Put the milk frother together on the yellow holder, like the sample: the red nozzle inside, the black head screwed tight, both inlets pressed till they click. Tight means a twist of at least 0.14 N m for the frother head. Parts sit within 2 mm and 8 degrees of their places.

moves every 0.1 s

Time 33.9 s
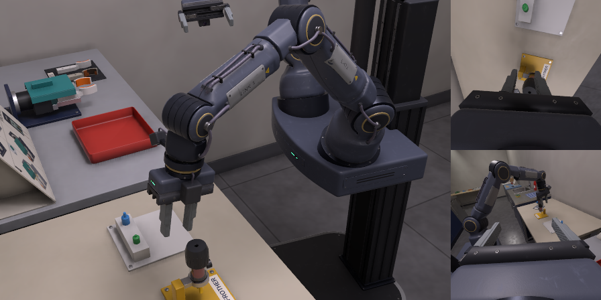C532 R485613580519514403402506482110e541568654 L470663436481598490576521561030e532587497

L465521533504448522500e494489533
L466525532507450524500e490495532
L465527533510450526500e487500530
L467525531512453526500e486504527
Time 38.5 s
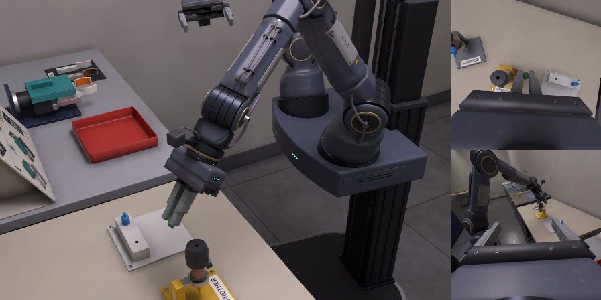C532 R485613580519514403402506482110e541568654 L469658436454580461436500576012e536577517

L532497471500492499500e502501491
L521499481499495500500e501501493
L511500491499497500500e500500496
Le499501499
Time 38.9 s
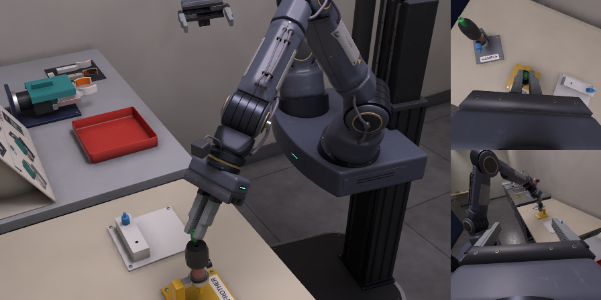C532 R485613580519514403402506482110e541568654 L481657425459580456428501569012e537577514

L501499500
hold
hold
L501501500501500501500
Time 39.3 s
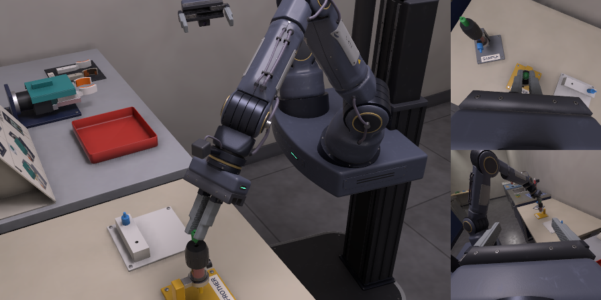C532 R485613580519514403402506482110e541568654 L481657424459580456427501569012e537577514

L501502501
L501504501
L501506501
L501507500
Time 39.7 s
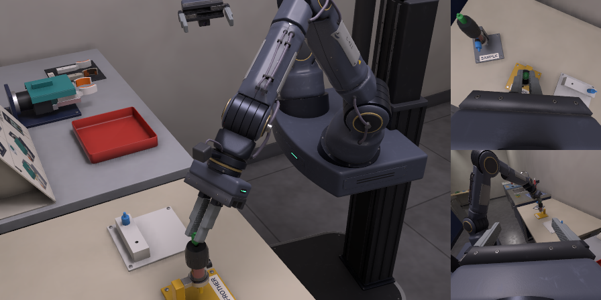C532 R485613580519514403402506482110e541568654 L481659425459580457427500569013e537578513

L501506500
L501507501
L501508501
L501509501
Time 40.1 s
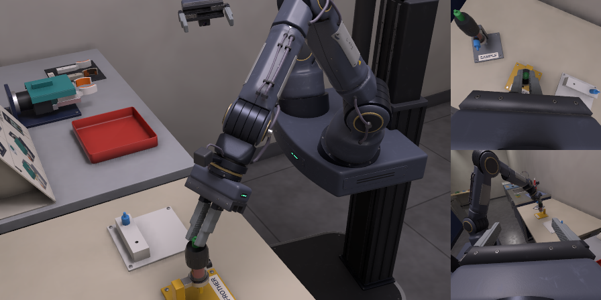C532 R485613580519514403402506482110e541568654 L481661425458579456427500569013e537578512

L501511501
hold
hold
L501507500
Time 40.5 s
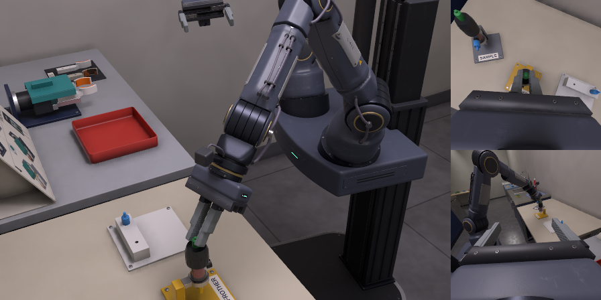C532 R485613580519514403402506482110e541568654 L481661425458579455427500569013e538578511

L501503500
L501500500
L501498500
hold
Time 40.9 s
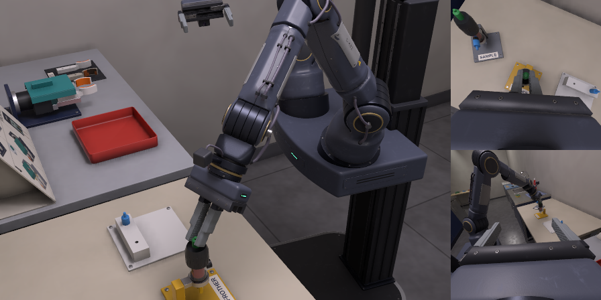C532 R485613580519514403402506482110e541569654 L481661425459580457427500569013e537578512

hold
L501498500500500500517
hold
hold
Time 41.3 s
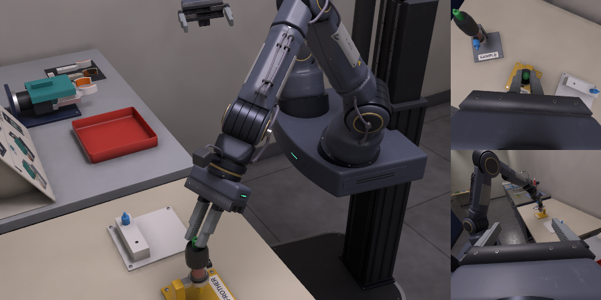C532 R485613580519514403402506482110e541569654 L481661425459580457427500569017e537578512

L501498501
hold
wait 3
L501497500
L501493500
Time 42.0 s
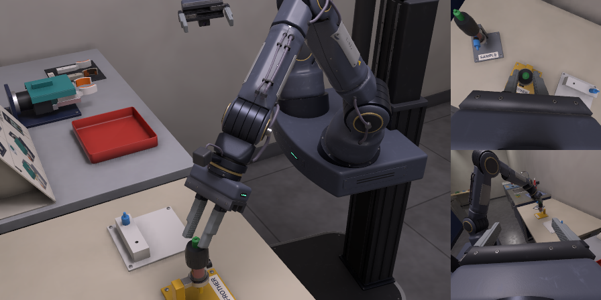C532 R485613580519514403402506482110e541568654 L481660425459580457427500569030e537578512

L501487501
L500484502500501500503
L496487506500503500500
L490493513500505500500e500498506
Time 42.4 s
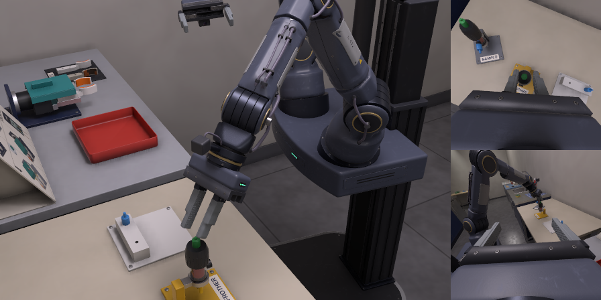C532 R485613580519514403402506482110e541568654 L480655426458580458429500570030e539576514

L481498522500509501500e500498506
L474503530499514501500
L469509535499517501500
L468514538500517500500
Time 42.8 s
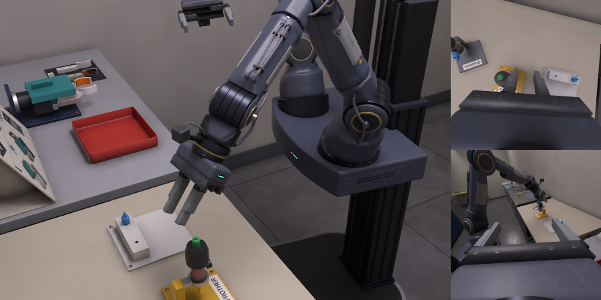C532 R485613580519514403402506482110e541568654 L471655436451580464441500581033e540575515

L467519538500517500500
L466523540500518501500
L467524539500518501500e490508491
L468524540500518501500e487511492
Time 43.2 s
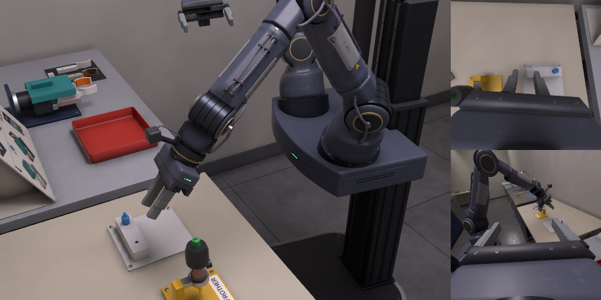C532 R485613580519514403402506482110e541568654 L454666455443580480467500594033e537578512

L467523540500518501500e485513491
L470522536500516501500e485514491
L475518531500514501500e486513492
L481514524500511501500e488511494
